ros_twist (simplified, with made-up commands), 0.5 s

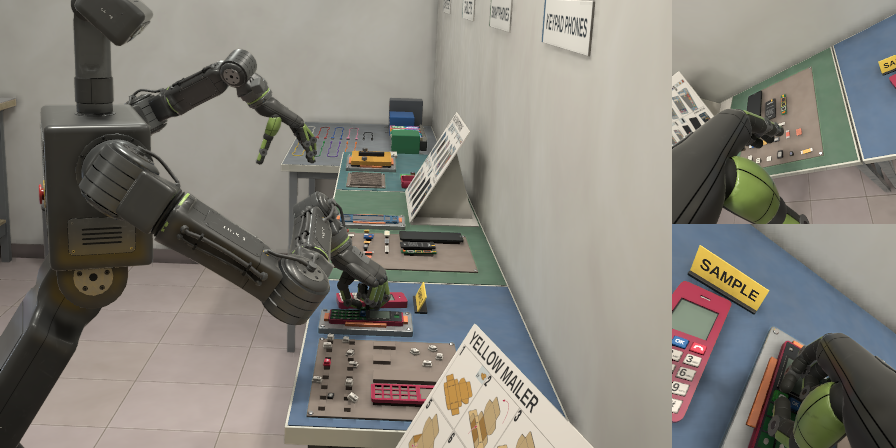R 512 -48 903, -1 7 -100, 90 -43 -4, 0, tips 18 35 106, 19 55 108, 6 45 64, -10 42 58, -22 41 52. L 448 305 1144, 0 0 -100, -100 0 0, 96, tips 15 12 123, 21 -106 124, 4 -106 125, -13 -107 122, -28 -104 102. Base. Camera -83 -1639 1505, 31 92 -24, 95 -31 3

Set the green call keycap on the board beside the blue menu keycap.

right_twist: {linear: {x: 0.001, y: 0.000, z: -0.002}, angular: {x: 0.02, y: 0.00, z: 0.01}}
right_gripper: {position: 0.004}
right_thumb: {thumb_x: -0.002, thumb_y: -0.014, thumb_z: 0.004}
right_index: {index_x: -0.001, index_y: 0.013, index_z: 0.004}
right_middle: {middle_x: 0.000, middle_y: 0.000, middle_z: 0.000}
right_ring: {ring_x: 0.000, ring_y: -0.001, ring_z: -0.001}
right_little: {little_x: 0.000, little_y: 0.000, little_z: 0.000}
left_twist: {linear: {x: 0.000, y: 0.000, z: 0.000}, angular: {x: 0.00, y: 0.00, z: 0.00}}
left_gripper: {position: 0.096}
left_thumb: {thumb_x: 0.000, thumb_y: 0.000, thumb_z: 0.000}
left_index: {index_x: 0.000, index_y: 0.000, index_z: 0.000}
left_middle: {middle_x: 0.000, middle_y: 0.000, middle_z: 0.000}
left_ring: {ring_x: 0.000, ring_y: 0.000, ring_z: 0.000}
left_little: {little_x: 0.000, little_y: 0.000, little_z: 0.000}
cmd_vel: {linear: {x: 0.000, y: 0.000}, angular: {z: 0.000}}
